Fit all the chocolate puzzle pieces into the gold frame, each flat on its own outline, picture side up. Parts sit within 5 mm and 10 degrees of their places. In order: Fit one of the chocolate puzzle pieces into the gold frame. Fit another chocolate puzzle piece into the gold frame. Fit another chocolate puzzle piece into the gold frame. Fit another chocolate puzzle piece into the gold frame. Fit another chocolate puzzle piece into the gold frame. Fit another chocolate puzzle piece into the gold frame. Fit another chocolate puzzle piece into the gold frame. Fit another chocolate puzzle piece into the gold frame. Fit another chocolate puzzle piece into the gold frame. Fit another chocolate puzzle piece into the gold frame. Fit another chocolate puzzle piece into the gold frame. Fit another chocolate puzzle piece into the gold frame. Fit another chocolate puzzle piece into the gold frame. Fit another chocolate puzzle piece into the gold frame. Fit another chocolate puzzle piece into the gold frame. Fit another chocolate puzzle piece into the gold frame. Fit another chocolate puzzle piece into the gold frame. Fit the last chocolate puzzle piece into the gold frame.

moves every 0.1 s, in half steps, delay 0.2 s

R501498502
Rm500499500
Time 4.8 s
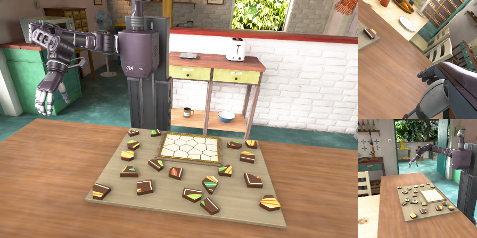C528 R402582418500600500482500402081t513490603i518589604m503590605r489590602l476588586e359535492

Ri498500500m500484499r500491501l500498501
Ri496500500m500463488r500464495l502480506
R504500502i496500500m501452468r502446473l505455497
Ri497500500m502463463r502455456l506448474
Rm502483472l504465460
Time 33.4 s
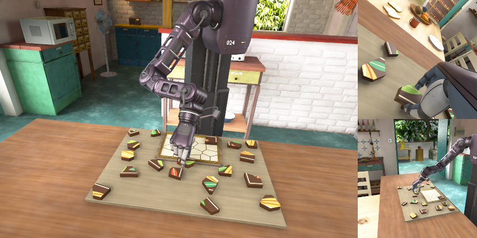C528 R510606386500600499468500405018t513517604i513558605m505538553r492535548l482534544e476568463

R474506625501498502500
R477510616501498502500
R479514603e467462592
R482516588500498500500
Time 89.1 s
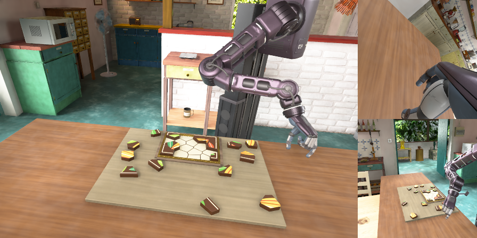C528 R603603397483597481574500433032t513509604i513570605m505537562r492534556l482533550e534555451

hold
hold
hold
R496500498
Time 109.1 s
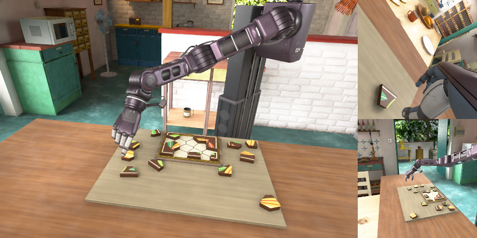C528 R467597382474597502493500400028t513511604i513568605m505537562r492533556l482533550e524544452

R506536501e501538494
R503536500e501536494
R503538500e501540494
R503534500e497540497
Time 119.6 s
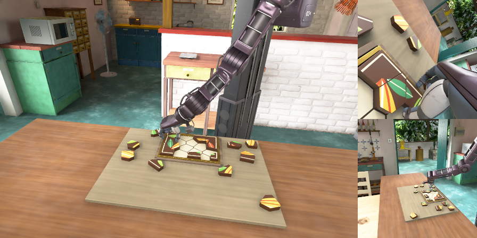C528 R497615427506597525402501520028t512511605i512567605m505537556r492536548l481534544e557548462

Rm500500505r500498505l500500503
Rl501499504
hold
R500498500
R497498500r500500501
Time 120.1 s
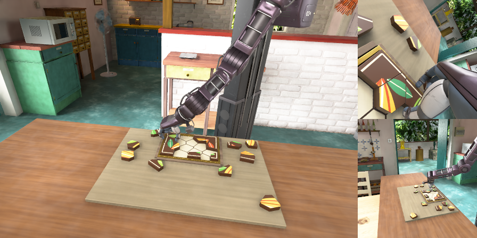C528 R497615427506597525402501520027t512512605i513567605m505537561r492534553l481534547e557548462

hold
R500498500
hold
hold
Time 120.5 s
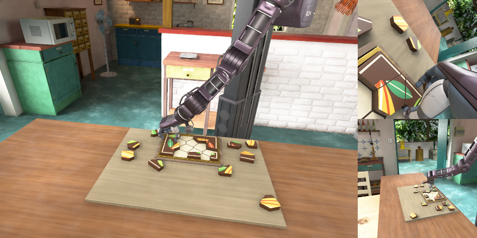C528 R496615427506597525402501520027t512512605i513566605m505537561r492534554l482533549e557548462

hold
R506494501
R506488501
R506478501m500500501r500500501l500500501
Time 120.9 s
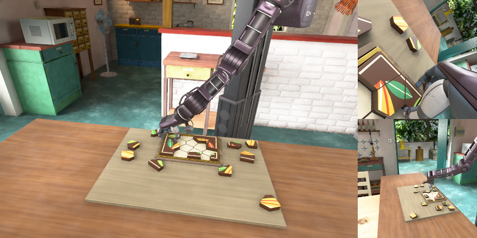C528 R496615427506597525402501520027t512512605i513566605m505537561r492534554l482533549e557548462

R506472498500498500500t500496500i500504500
R512466493498494501500
R520466486498488501500
R534470475498478501500e521510516
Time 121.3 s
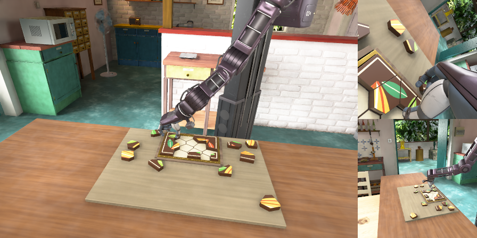C528 R497611426505597525402501519029t512511605i513568605m505537562r492534555l482533550e557548464

R545478463497468500500e526512515
R560488447494458499500
R571496436493450501500
R585498424492440499500
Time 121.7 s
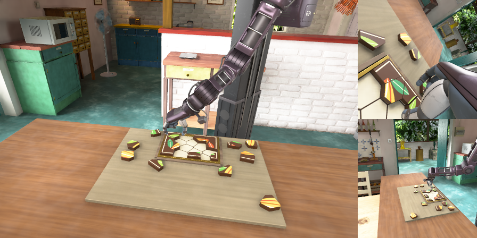C528 R503606421501597524400500503032t512509605i513570605m505537562r492534555l482533550e561550467

R593498418490432498500
R602500410491426495500
R607500403489422493500
R610500401491420492500e483494488
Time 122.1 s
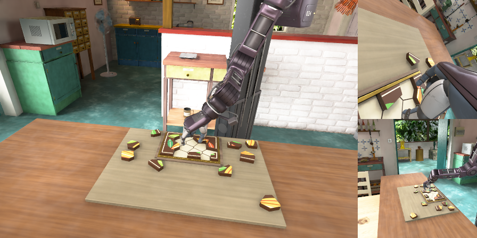C528 R519605405493598517408500461032t512509605i513570605m505537562r492534555l482533550e566552471

R610498398491418492500
R609498399492418491500
R604498403494422489500
R596502409495426488500
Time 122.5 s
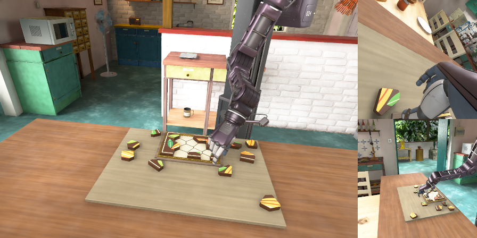C528 R541605385491599507442500419032t512508605i513570605m505537562r492534555l482533550e564552469

R590506415497432490500
R579512426497440490500
R567514437498448491500
R552516449499460493500
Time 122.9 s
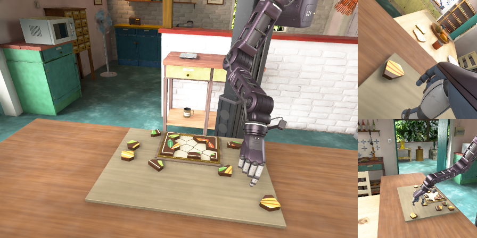C528 R560607367496600501487501401032t512508605i513570605m505537562r492534555l482533550e558548457

R538514461499470496500
R525512477500480497500
R515508487499488498500
R508504494
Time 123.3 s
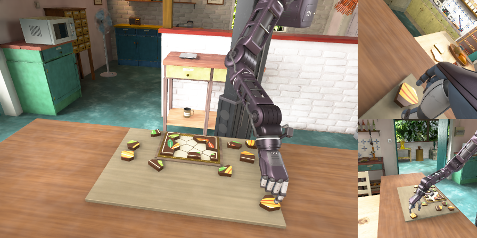C528 R569610358499600500513500401032t512508605i513570605m505537562r492534555l482533550e557543444

hold
R501498502
hold
hold
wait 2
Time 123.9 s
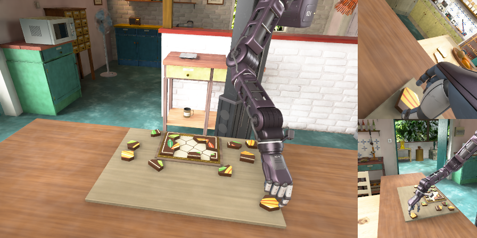C528 R571611356500600499516499401032t512508605i513570605m505537562r492534555l482533550e558542441

R501500504
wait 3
R502510499
R502520499
R502524499
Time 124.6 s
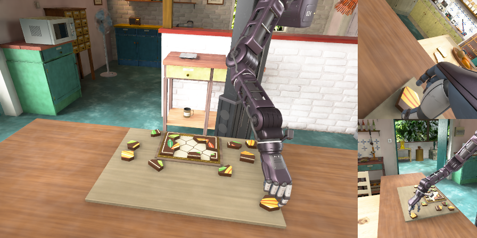C528 R570611357500600499516499401032t512508605i513570605m505537562r492534555l482533550e558542441

R503520500t501505500i500494500
R501514502
R501508502t500505500
Rt500504500i500495500
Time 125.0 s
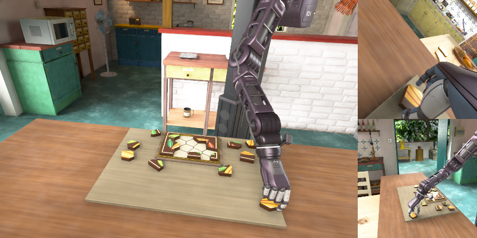C528 R570615356500600500516500401031t512509605i513569605m505537562r492534555l482533550e560543439

Rt500502500i500497500
Rt501507499i501493499m500500499r500500499l500500499
Rt500512498i501489498m500500497r500500497l500500498
Ri501489498l501500498
Rt500513498i501488498m500500497l501500498
Rt501513498m500500497r500500498l501500498
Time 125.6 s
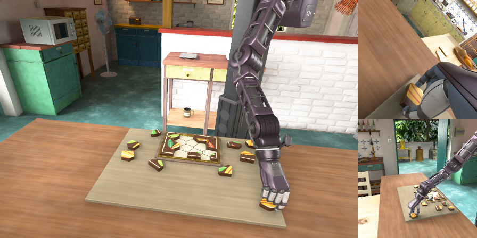C528 R570616356500600500516500401024t513513604i513564605m505537560r492534554l482533548e561543439

R503496503r500500498
R503492503m500500497r500500498l500500498
R501484502
R501472502m500500498r500500498l500500498
R499464506500504500500m500500498r500500498
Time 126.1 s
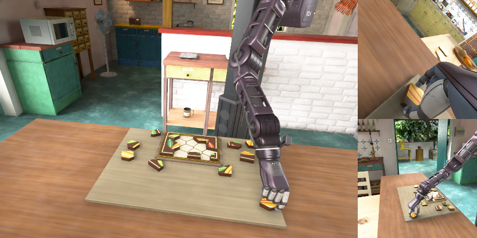C528 R570616356500600499516499401024t512514604i513564605m505537557r492533551l482533546e560543439

R495460512502512499500
R488464523502522499500
R482470531500534500500m500501499r500501499l500501499
R472480541500546500500
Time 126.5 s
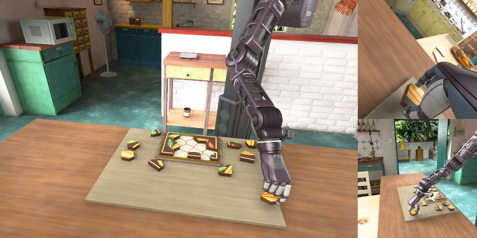C528 R570610357500600500513500401024t512514604i513564605m505537554r492533549l482533544e557543442

R464492551500558500500
R456498563501572502500
R451500572501582502500
R446500579501592502500r500501499l500501499e560530554
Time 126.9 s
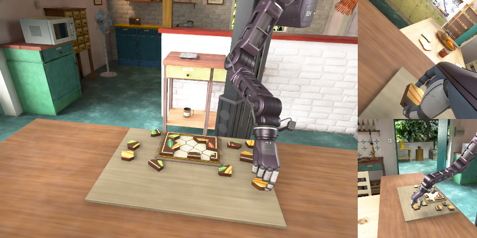C528 R564605365501600500484500401025t512514604i513564605m505538553r492534548l482534543e560548453

R441502585501598502500e550520542
R436502589501604502500e550516529
R435500591501606502500e566518513
R436500589501606502500r499501500e574516495
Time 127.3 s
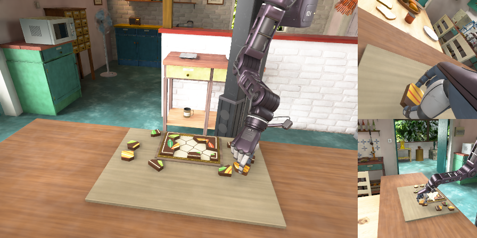C528 R553605380501600500431501428025t512514604i513564605m505538553r492535547l482535543e571554465

R439500587501604502500e584510472
R441504583501598502500e587504448
R447508578501592502500e582496429
R455512571503582500500e561488420
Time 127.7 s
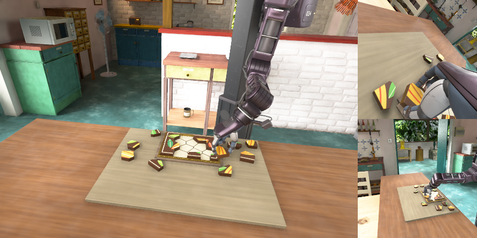C528 R540605397500600499400500491024t513514604i513564605m505538553r491536547l482535543e584557465

R462514560502570499500e534482422
R467516548502558499500e513482432
R474518537500546500500e500484443
R482516525501532502500e495486457
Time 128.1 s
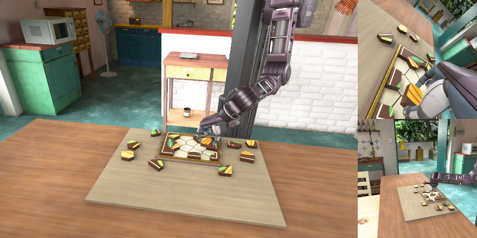C528 R530607412500600499411501546024t513514604i513564605m505538553r491536547l482535543e596555452

R490512516501520502500e496488470
R496506508500510500500e497492481
R501502504500504500500
hold
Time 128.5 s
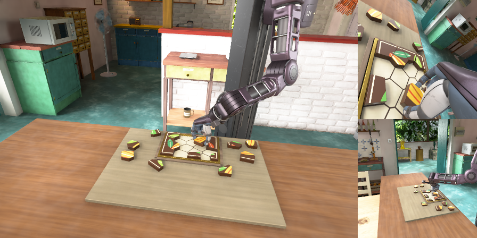C528 R525610418500600500426500567024t513514604i513564605m505538553r491536547l482535543e596552444

hold
hold
R502502499500502500500
R502504499e500496487
R502510499e502494483
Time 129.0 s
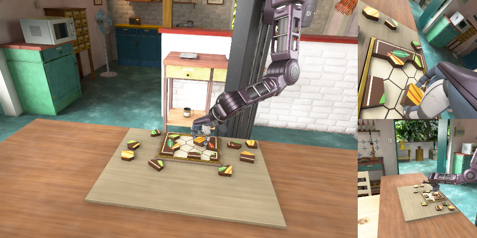C528 R525611418500600500427500568024t513514604i513564605m505538553r491536547l482535543e597552443

R503512500e501494486
R503514500e500494487
R503514500e499496490
R504510502e502496490
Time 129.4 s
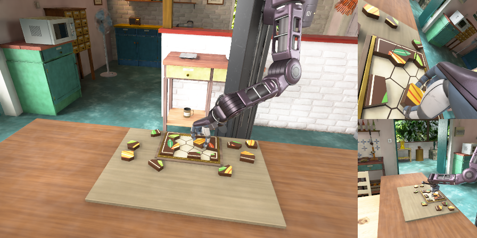C528 R525612418500600500428500569024t513514604i513564605m505538553r491536547l482535543e597551440

R507506502e505496491
Re507494489
R504502502t501509499i501491499
R501500502t500503500i500497500e503494487
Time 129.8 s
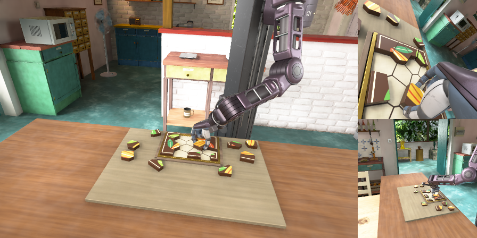C528 R526615418500600500428500569024t513514604i513564605m505538553r491536547l482535543e598550438

Rt500499500i500501500e503492485
R501500502t500497500i500503500
Rt500496500i500504500
Rt500497500
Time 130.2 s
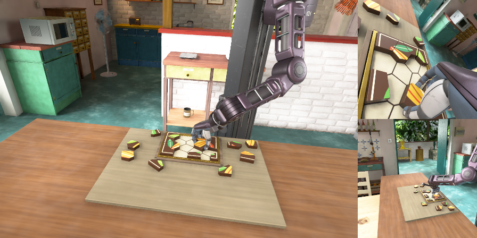C528 R526615418500600500427500569026t512513605i512565605m505538553r491536547l482535543e599549436

Rm500499502r500500501l500500501
Rm500500505r500499504l501497503
Rm500500505r500499503l500499503
Rm500500505r500499505l501498505
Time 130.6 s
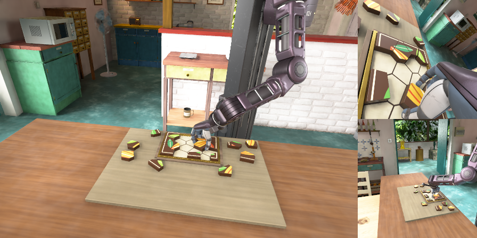C528 R526615418500600500428500569031t512509605i512569605m505537554r491536548l481535543e599549436

Rm500500504r500499504
Rm500499504r500499504
hold
Rr500500502l500500501
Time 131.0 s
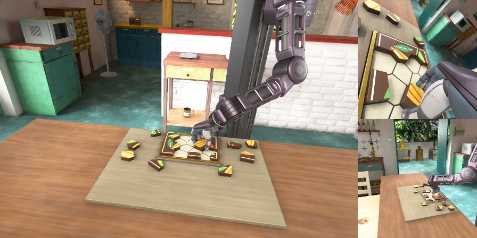C528 R526615418500600500428500569031t512509605i512569605m505537560r491534553l482533548e599549436

R501496502l500500501
R501492502l500500501e505496491
R503484500e510490481
R503476497e513488479
R507468489500494500500i500501500e517488483
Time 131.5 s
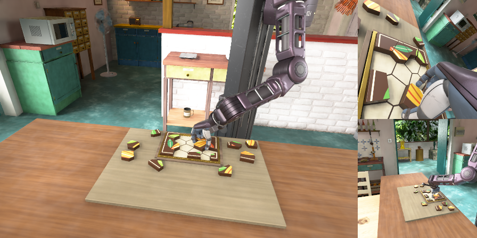C528 R526615418500600500428500569031t512509605i512569605m505536562r491534555l482533549e599549436

R516464476500488500500e524486482
R528468453500478500500e535478473
R539478431500468500500e535478473
R547494416500460500500
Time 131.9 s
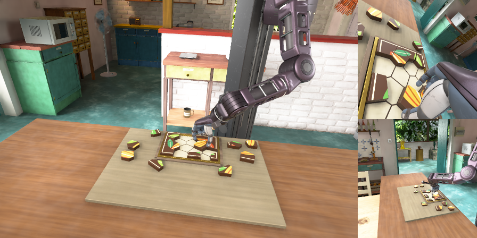C528 R527609416500600500425500566031t512509605i512569605m505536562r491534556l482533550e603546432

R553506407500456500500
R553514407500458500500
R546518418498462501500
R537516435498470501500
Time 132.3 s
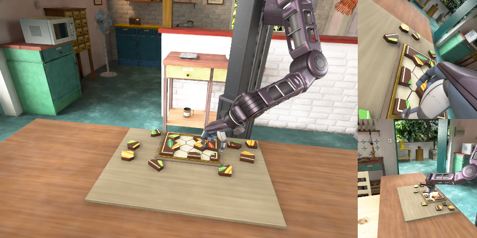C528 R535607400501600500411500546031t512509605i512570605m505536562r491534556l482533550e609543429

R524512457498480501500
R512506477499488498500
R505502493
hold
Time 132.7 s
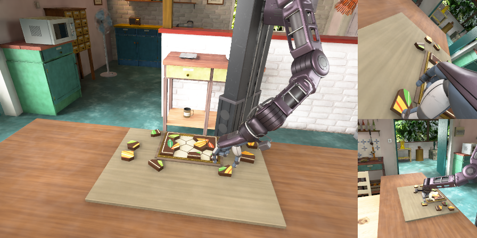C528 R543610386500600500403500526031t512509605i512570605m505536562r491534556l482533550e609542428

hold
R501510502
R501520502
R501524502
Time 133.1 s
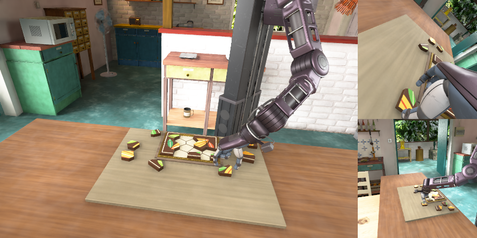C528 R543611385501600500403501523031t512509605i512570605m505536562r491534556l482533550e609542428

R501522502t500505500i500495500
R501516502
R501508502t500505500i500495500
Rt500504500i500495500
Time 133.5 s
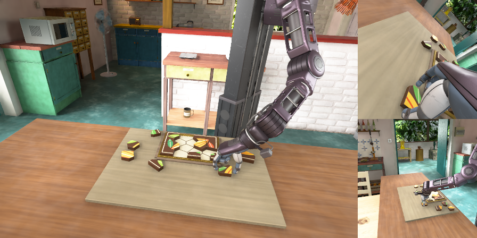C528 R543616385501600500403501524028t512511605i512568605m505536562r491534556l482533550e607543428

Rt500501500i500498500
Rt501505499i501494499m500500499r500500499
Rt501510498i502490498m500500497r500500497l501500498
Rt501512498i502488498
Rt500513498i501488498m500500497
Rm500500497r500500498l501500498
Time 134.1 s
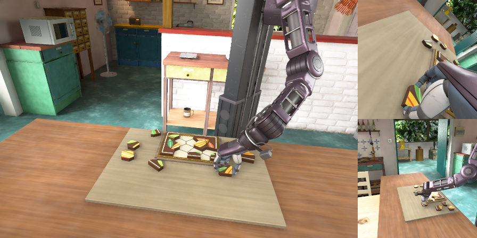C528 R544616385501600500403501524024t513514604i513564605m505536560r491534554l482533549e606543428

R501496502r500500498
R501492502t501512498m500500497r500500498l500500498
R501482502
R501472502m500500497r500500498l500500498
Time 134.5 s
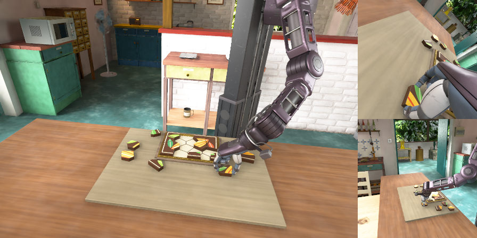C528 R543616385501600500403501524023t512514604i513563605m505536557r492534552l483533546e606543428

R500464503500496500500
R497460505500490500500
R495462509500480500500m500501499r500501498l500501499e526496507
R492470512498470501500
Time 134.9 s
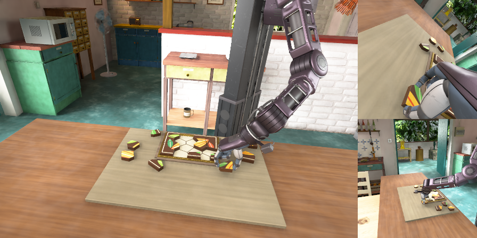C528 R543611385501600500402501522023t512514604i513564605m505536554r492534550l482533545e609543428

R490482516500458503500
R487492521501448502500
R482496525500436500500
R479498531500426500500
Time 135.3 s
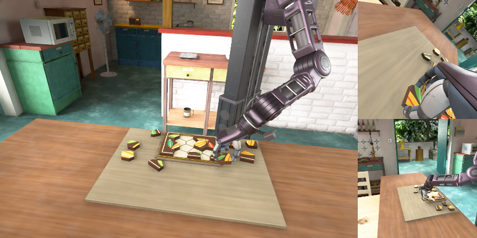C528 R541606387500600500400500499024t512514604i513564605m505537553r492534548l482534544e614543431

R476498533498416501500
R474500535500408500500
R473500536500402500500
R472500539499398498500e368522620
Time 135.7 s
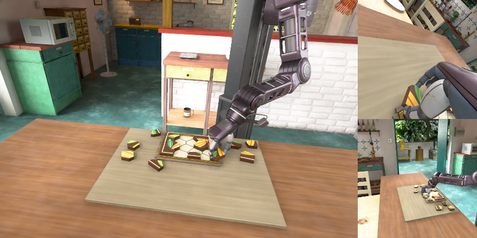C528 R537605393500600500413500450024t512514604i513564605m505537553r492534548l482534544e609552447

R472500539499396498500e360500606
R472500539499396498500e351482587
R472500539500398500500e358466564
R472500539500402497500e370458535
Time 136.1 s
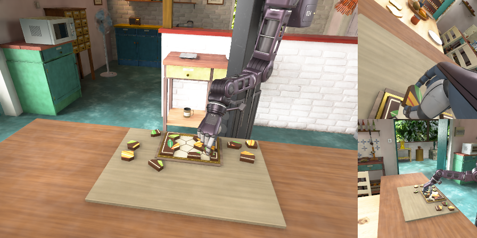C528 R531605400499600500465500406024t513514604i513564605m505537553r492534548l482534544e585557470

R475502536500410497500
R479504531499416498500
R482508525500426500500
R484510521500434500500e427456472
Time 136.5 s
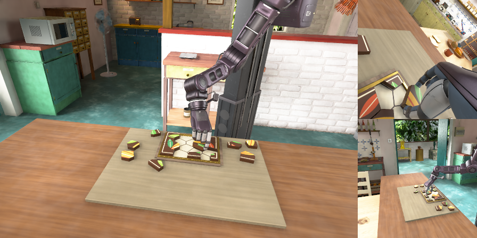C528 R526606407500600500528500404024t513514604i513564605m505537553r492534548l482534544e560550479

R487514519500448500500e437458472
R490516516500460500500e451464473
R495514512500472500500e468474474
R498510507501482502500e479484478
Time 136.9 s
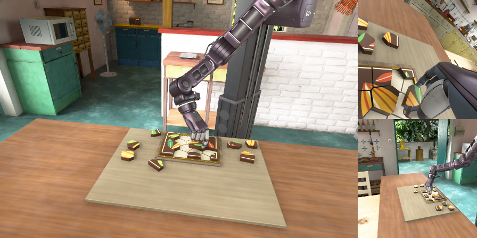C528 R522609411500600499565499424024t513514604i513564605m505537553r492534548l482534544e546542474

R501506504501490502500e488490486
hold
hold
hold
